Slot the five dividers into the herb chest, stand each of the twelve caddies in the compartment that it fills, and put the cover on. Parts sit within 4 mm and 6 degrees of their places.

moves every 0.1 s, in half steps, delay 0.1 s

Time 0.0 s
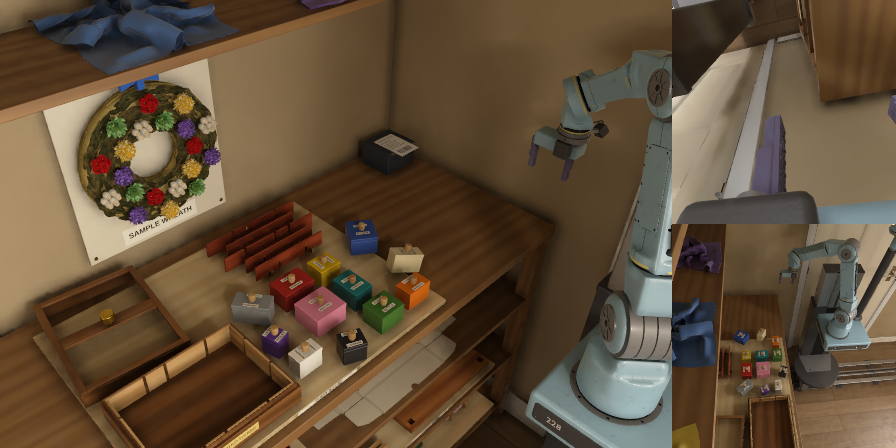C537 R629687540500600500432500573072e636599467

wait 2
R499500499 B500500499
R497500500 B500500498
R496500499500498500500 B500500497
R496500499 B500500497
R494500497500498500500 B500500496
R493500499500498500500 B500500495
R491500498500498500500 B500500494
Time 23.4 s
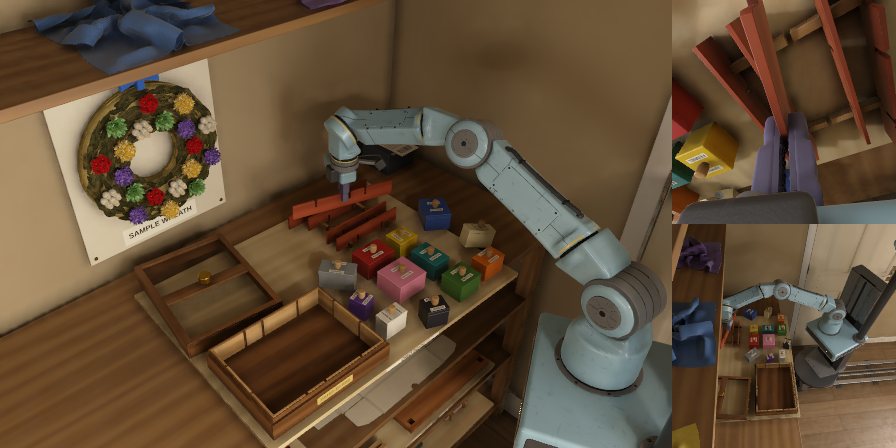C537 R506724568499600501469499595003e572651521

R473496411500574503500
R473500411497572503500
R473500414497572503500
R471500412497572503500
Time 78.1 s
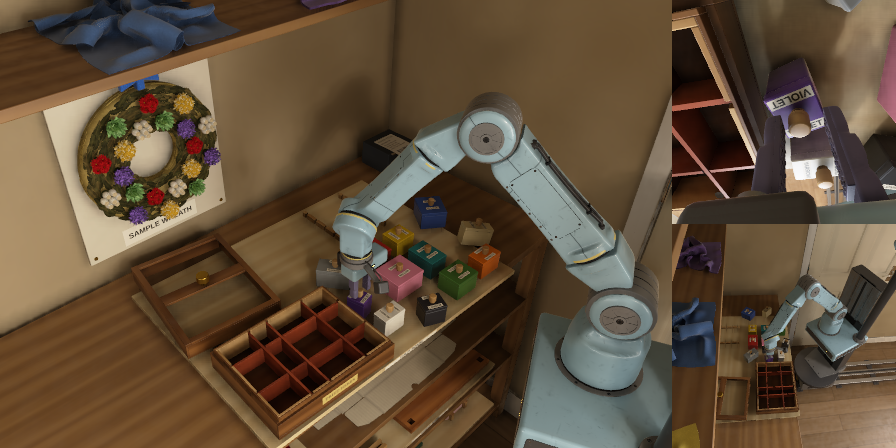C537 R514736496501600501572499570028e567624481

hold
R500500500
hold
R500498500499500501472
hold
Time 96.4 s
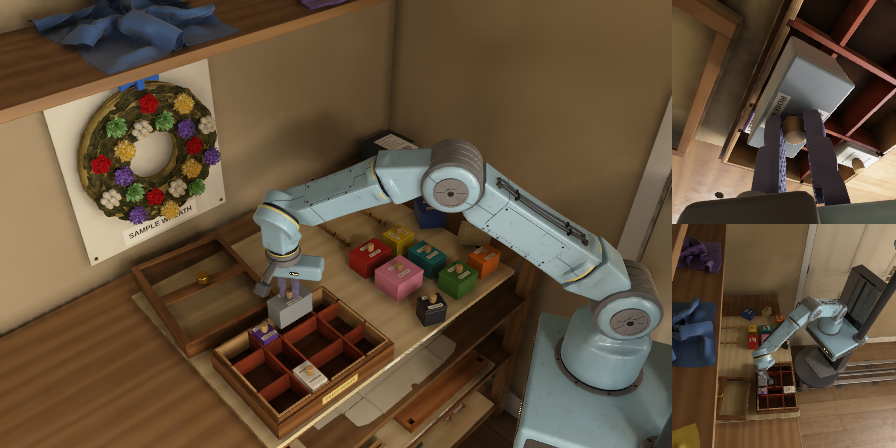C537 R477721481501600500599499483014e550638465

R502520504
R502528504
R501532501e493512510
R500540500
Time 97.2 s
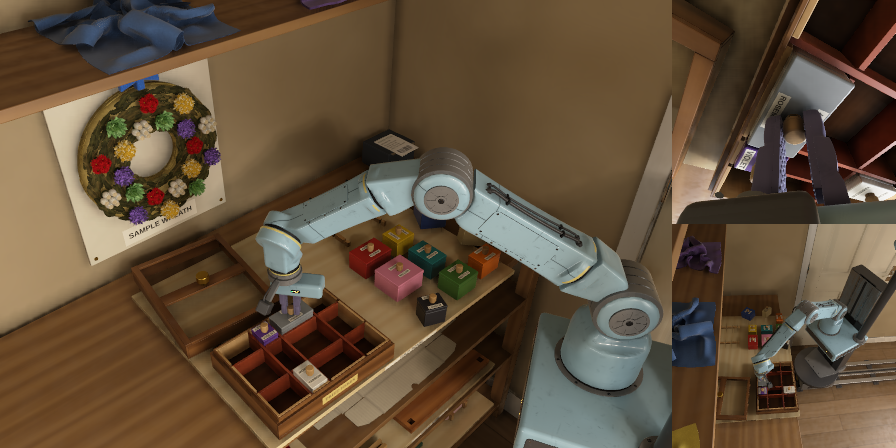C537 R477734482501600500599499483014e547643467

hold
hold
R500504500500500500514
hold
hold
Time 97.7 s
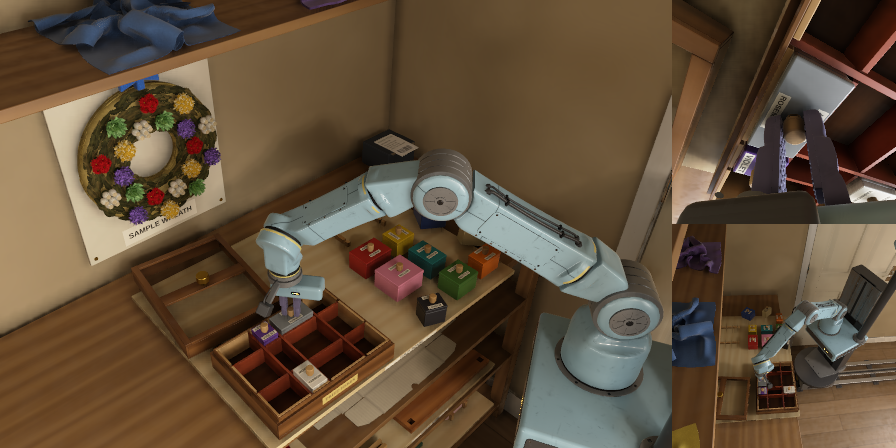C537 R477735482501600501599499483022e547644467

hold
R499490501
R494476500
R510460504500496500500
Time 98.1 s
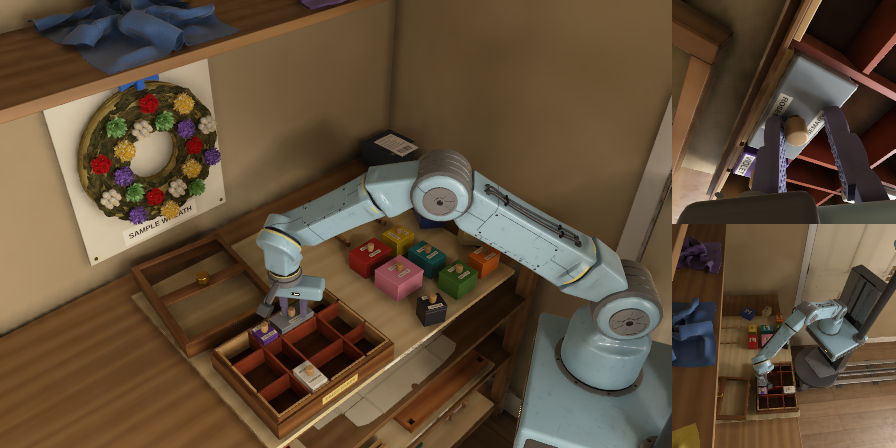C537 R477734482501600500599499483028e547643467

R541450508500490500500
R579452511500482500500
R606470514500476500500
R623486516500472500500
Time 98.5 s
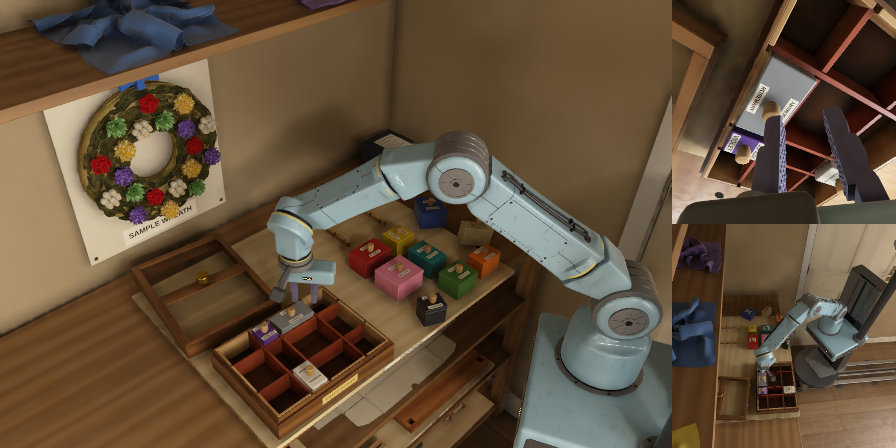C537 R485725483501600501600499490028e555633468

R633492520499470499500
R634496518499470499500
R631498518501470499500
R633500517501470499500
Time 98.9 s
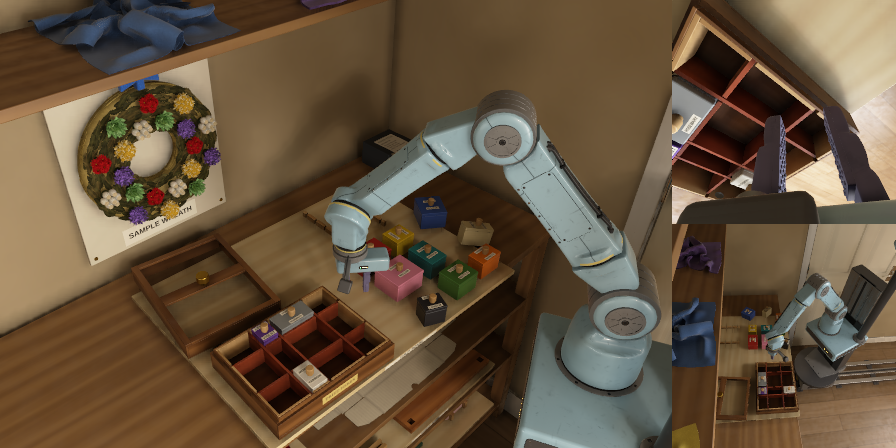C537 R516723487500600500599500515028e576614472

R627504517499470499500
R614512516499472499500
R604522516501476499500
R580528510501482499500
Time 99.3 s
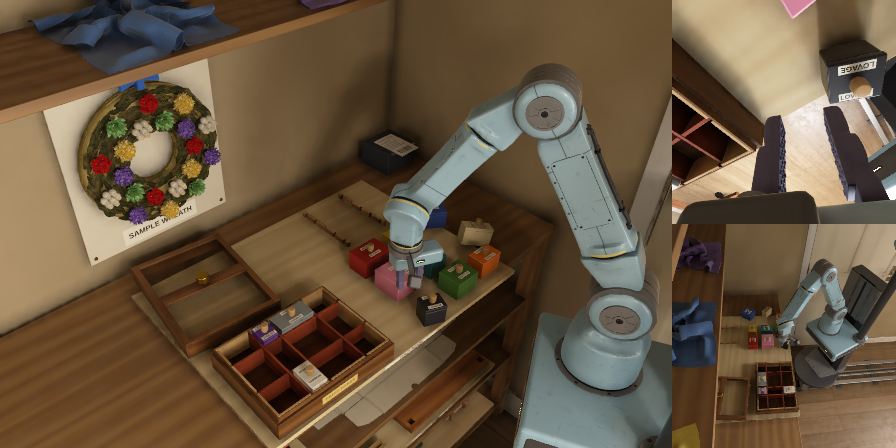C537 R540723490500600500594500534028e588607474

R543532506
R516526503500496500500
R504514501
hold
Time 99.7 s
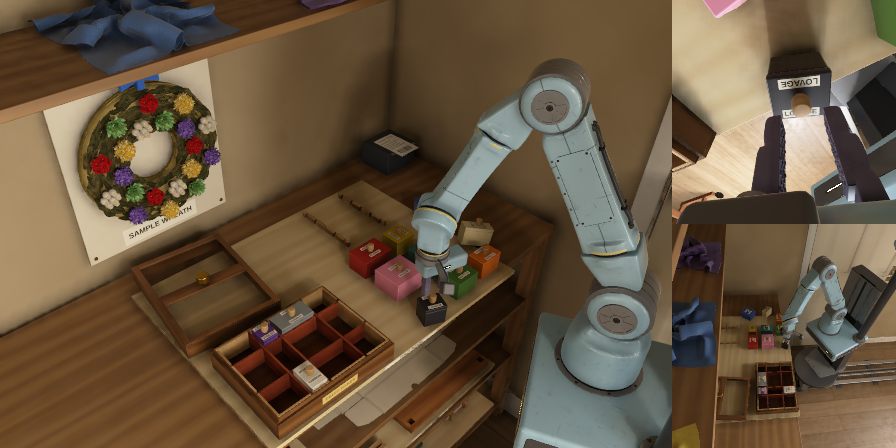C537 R552730492500600501591500542028e589607477

hold
hold
R500512500
R503524500
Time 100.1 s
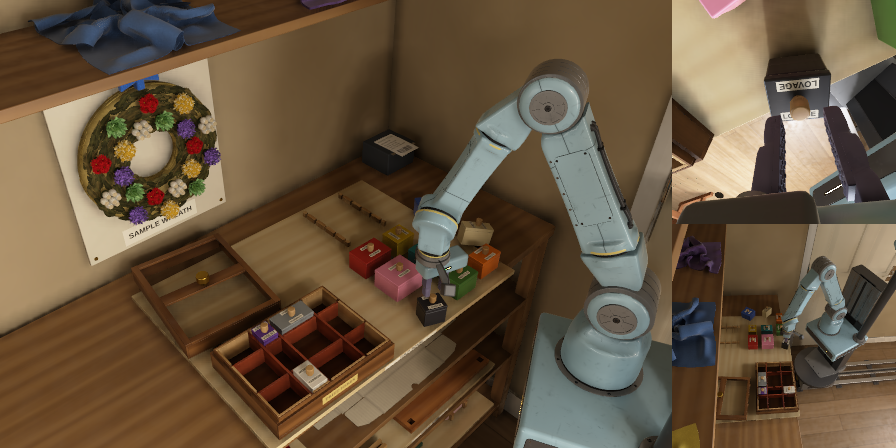C537 R552731492500600501591500542028e588608477

R504530501
R506524503
R504514501
hold
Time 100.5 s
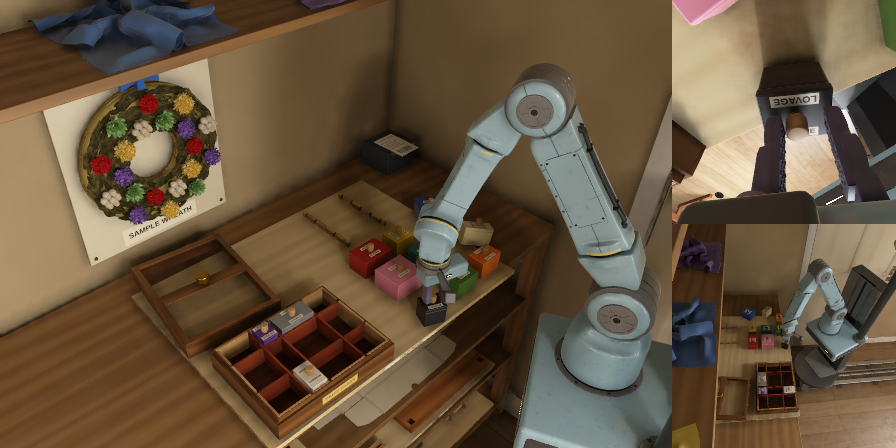C537 R553736492500600501591499542028e585610479

hold
R500500500500502500472
hold
hold
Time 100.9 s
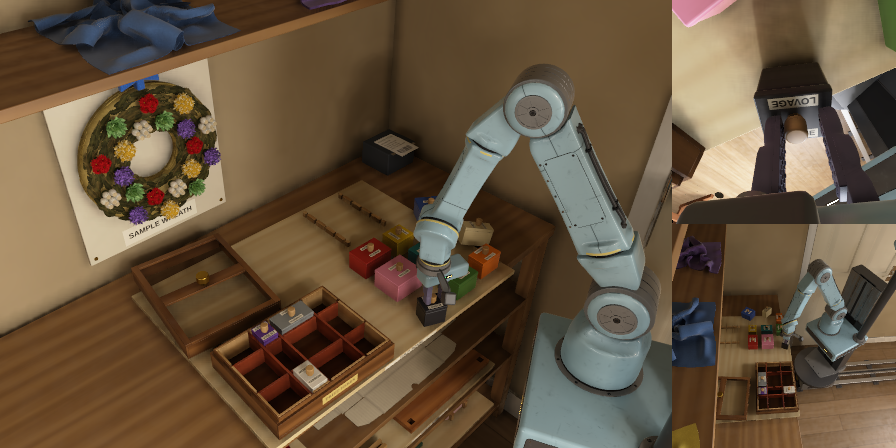C537 R553736492500600501591499541015e585610479

hold
hold
hold
R500498500
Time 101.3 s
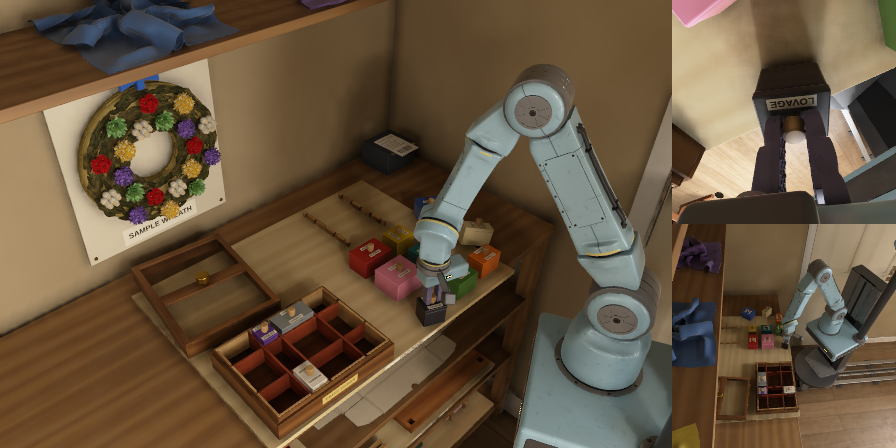C537 R553736492500600501591499541014e585610479

R500486500e514492502
R500468500
R492444500500498500500
R476426500500494500500
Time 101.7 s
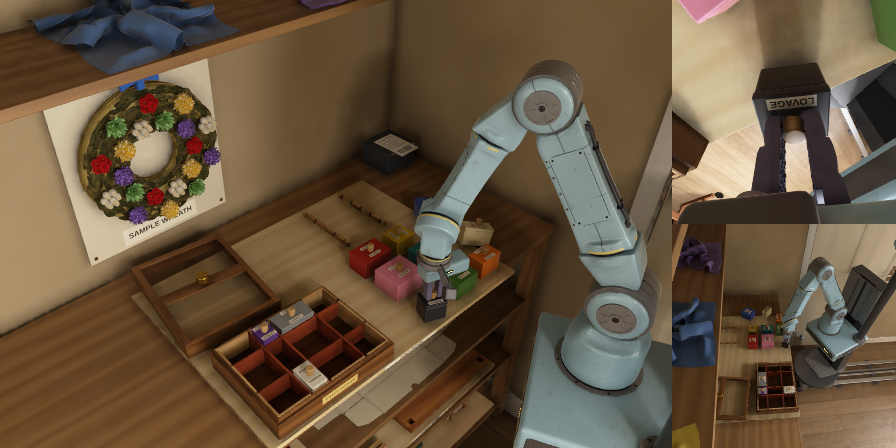C537 R552729492500600501591500542014e590607477

R449430500500490500500
R422442500499486499500
R401462500499482499500
R388476499500480500500
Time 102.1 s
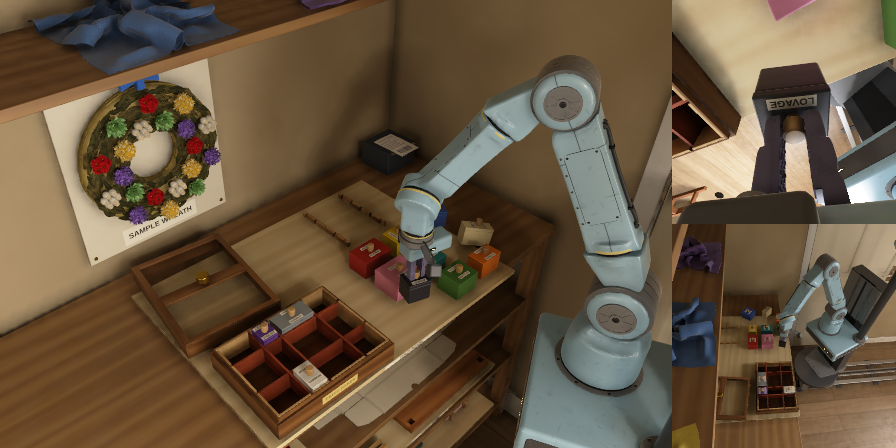C537 R537716492501600500586499551014e591606475

R382492499500480500500
R377498500500478500500
R381504501501478501500
R391506499500480503500
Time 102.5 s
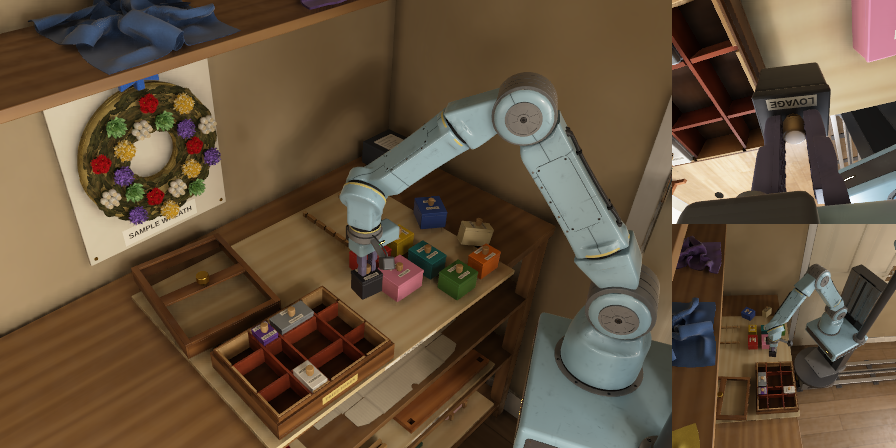C537 R511715492501600501577498564014e575616478

R398510500499482501500
R412516502500486500500
R445520499501490501500
R472522499
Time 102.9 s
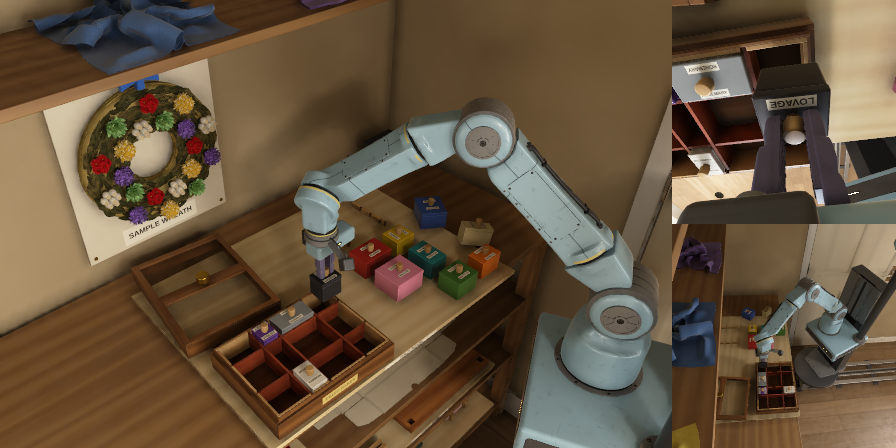C537 R493719492501600501569499572014e563627480

R492516500
hold
hold
hold
R501508501500498500500
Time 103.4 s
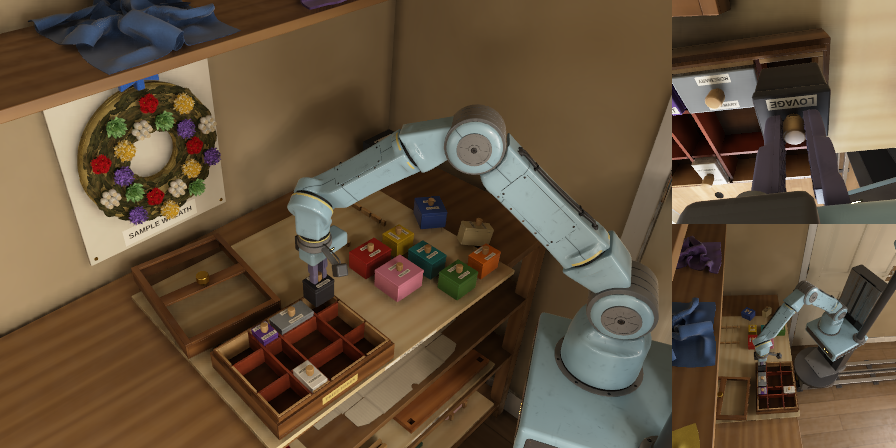C537 R492721492501600501569499572014e562629480

R503518500
R501528499500498500500
R500534500e491516513
R500542500e488520513
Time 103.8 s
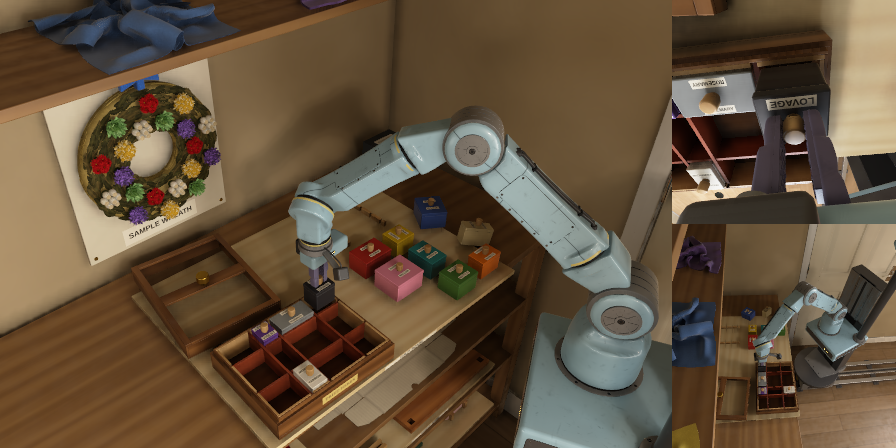C537 R492724492500600501568499573014e561630480

R500544503
R500534500
R500526500
R500512500
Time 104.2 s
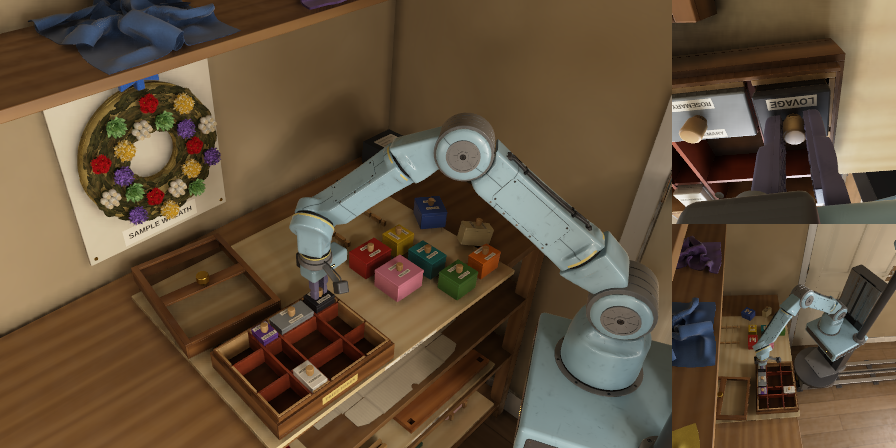C537 R492733492500600501568499573014e557634483

hold
hold
R500502500500500500514
hold
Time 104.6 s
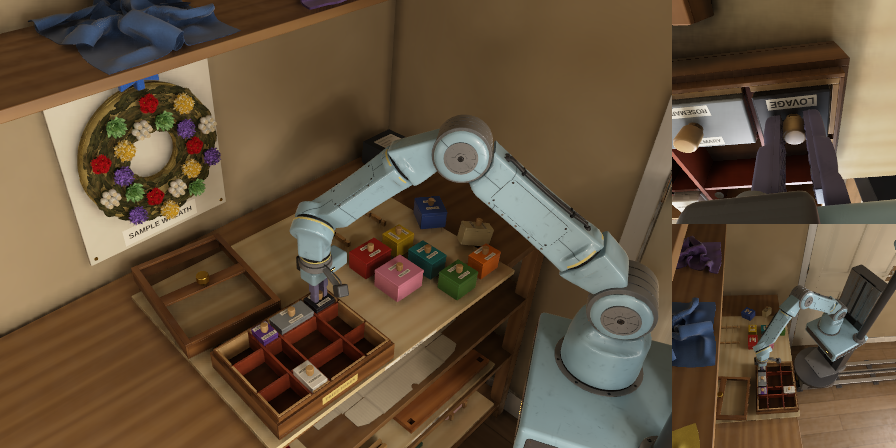C537 R492734492500600501568499573014e557635483

hold
hold
R499490499
R497476495
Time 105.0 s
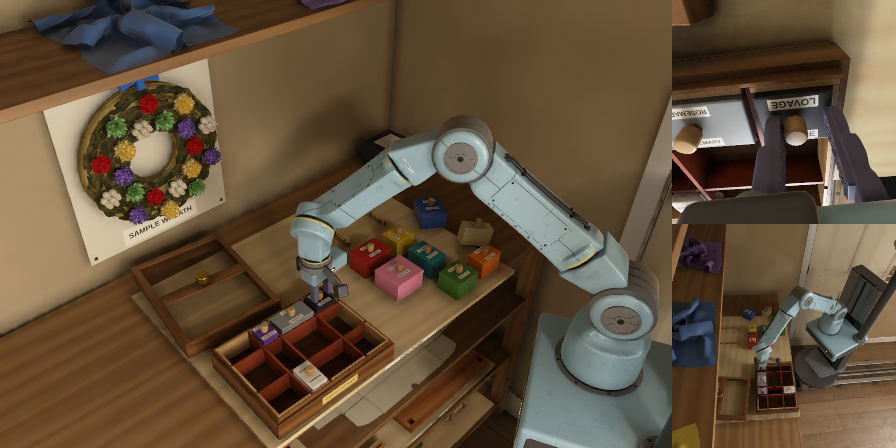C537 R492734492500600501568499573028e557634482

R513464504
R545462524500504500500
R579470547500508500500
R599482557500508500500
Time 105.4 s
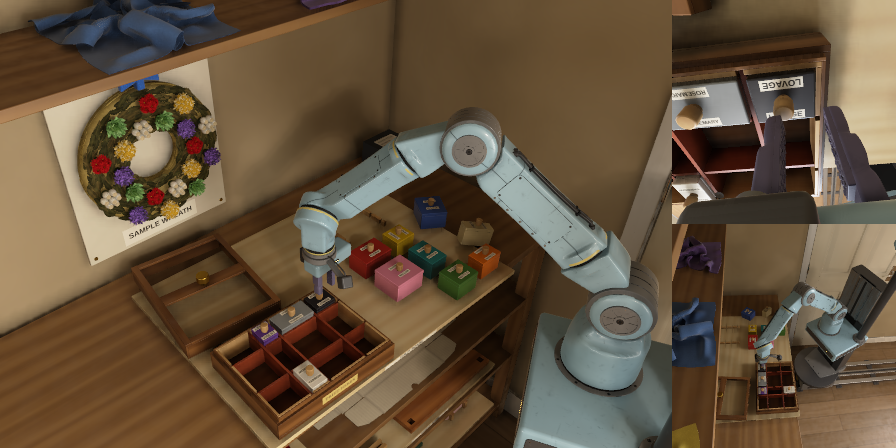C537 R498727495500600501569499572028e565627484

R612492563499510499500
R615498566499510499500
R608504562500508500500
R596508554500508500500
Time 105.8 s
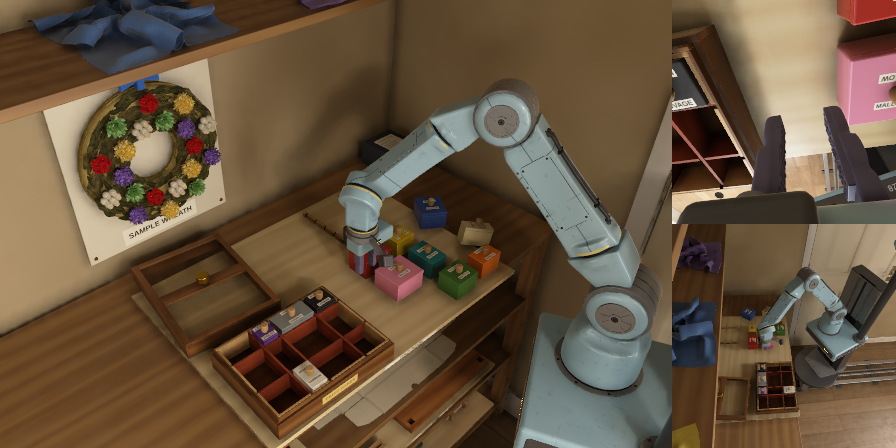C537 R522726509500600500574499567028e580617490

R576514541500506500500
R545522524501504499500
R522520512
R506510505
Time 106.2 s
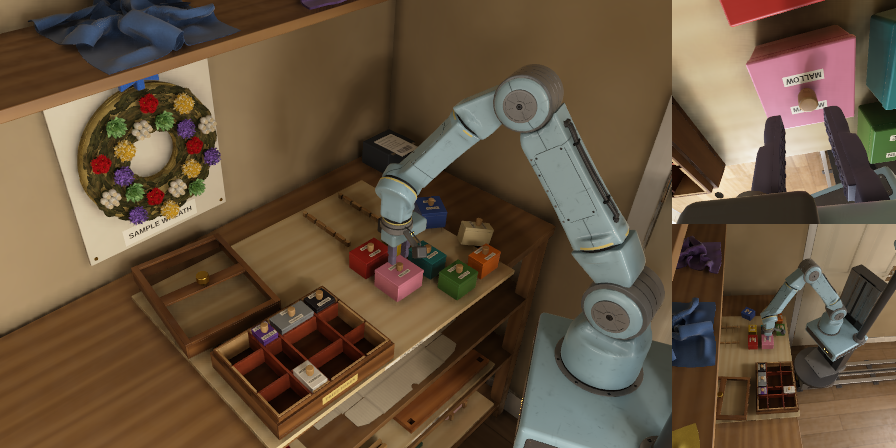C537 R536729516500600501577499564028e584616493

hold
hold
hold
R500514500
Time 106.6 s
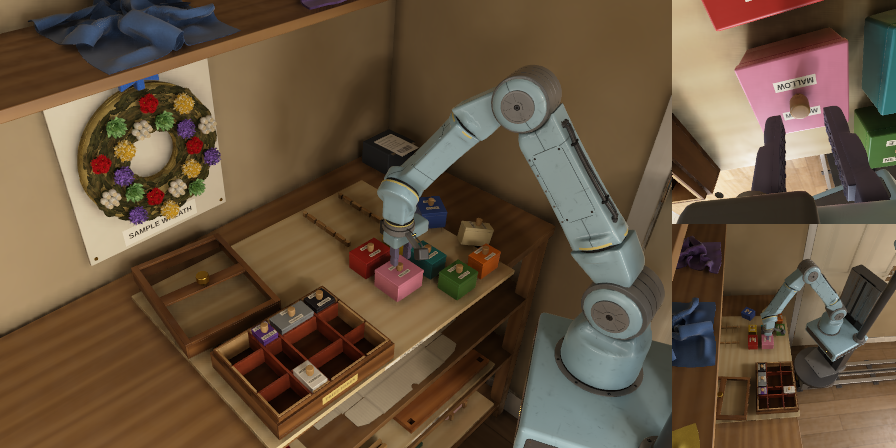C537 R536730517501600501577499564028e584616493

R501526501
R503530505497500500500
R506524505
R504514504
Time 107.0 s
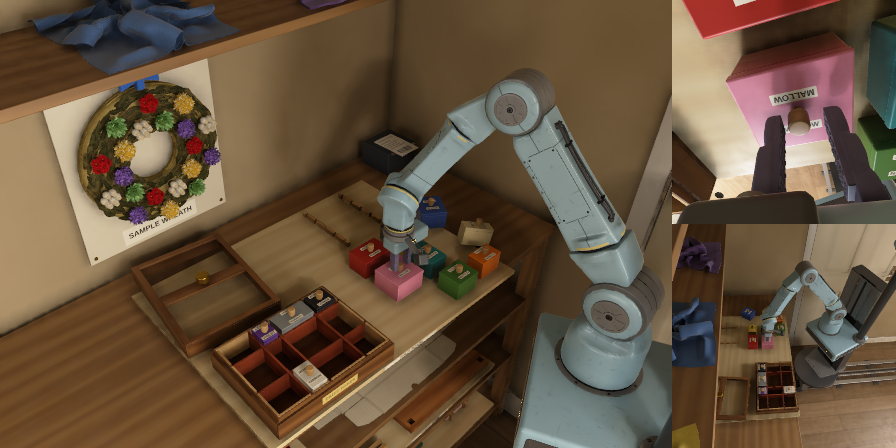C537 R537736518501600500577500564028e582619496

hold
hold
R500500500501500501472
hold
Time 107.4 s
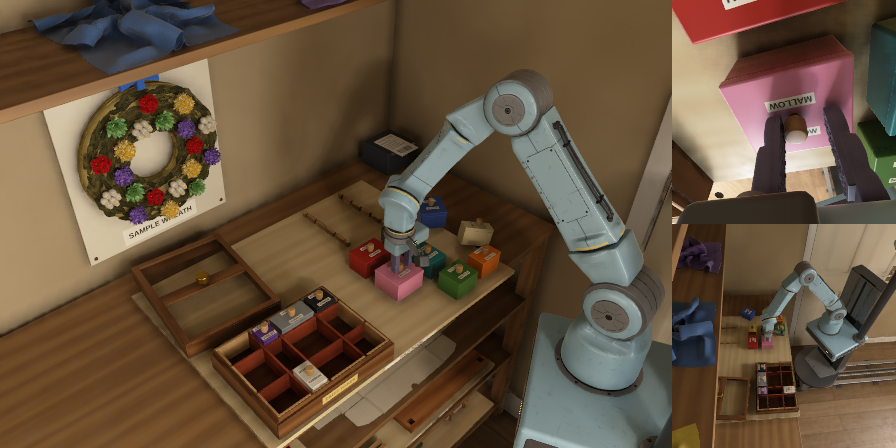C537 R537736518500600500577500564027e582619496

hold
hold
hold
hold
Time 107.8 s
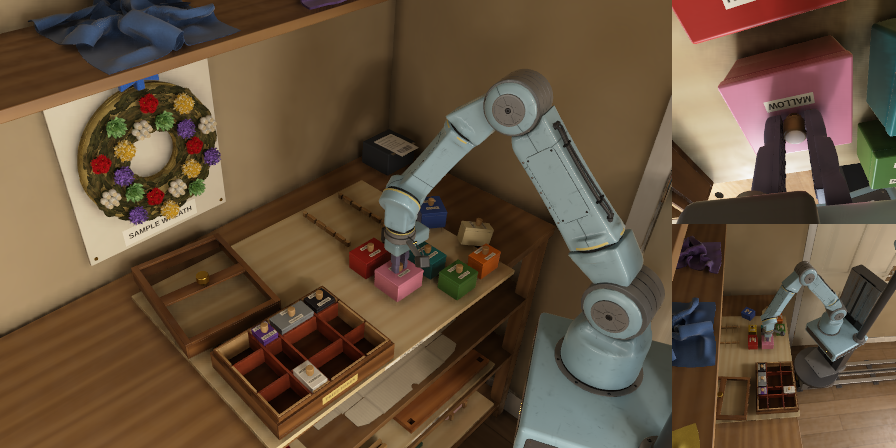C537 R537736518500600500577500564014e582619496

R500498500
R500486500
R499468499
R493446493
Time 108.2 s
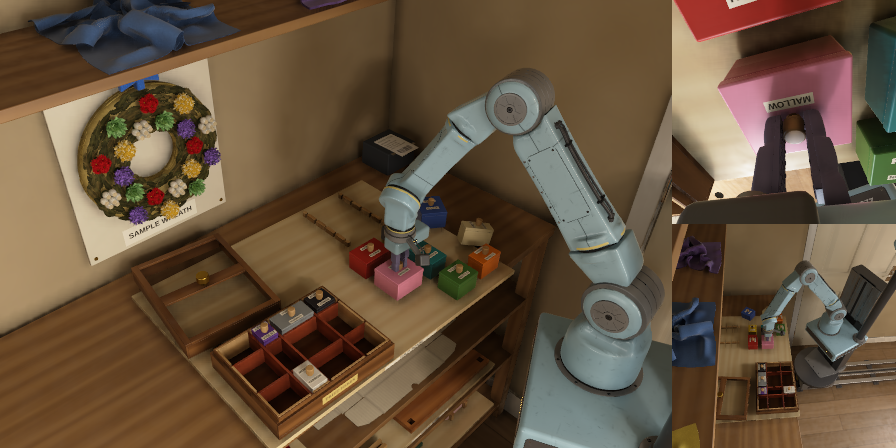C537 R537734518500600500577500564014e582619495

R483430482
R467430465
R450442447
R434460433e483496468
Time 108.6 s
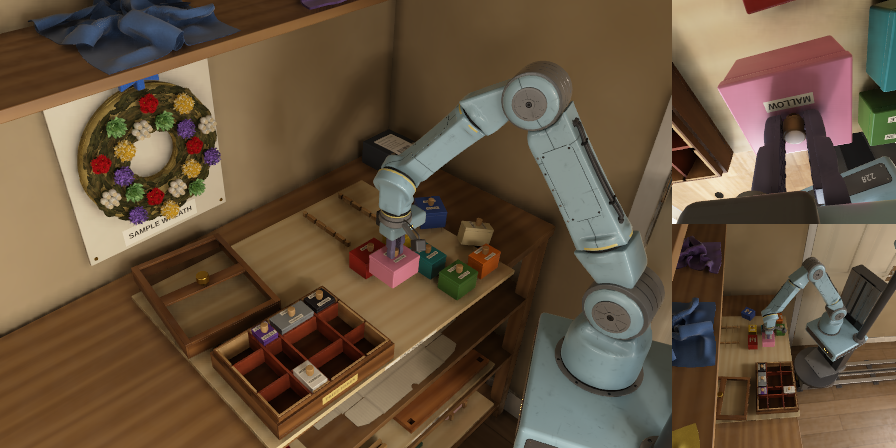C537 R530719511500600501577500564014e586612487

R429474423
R423488421499502499500
R419496414
R419500417500500500500
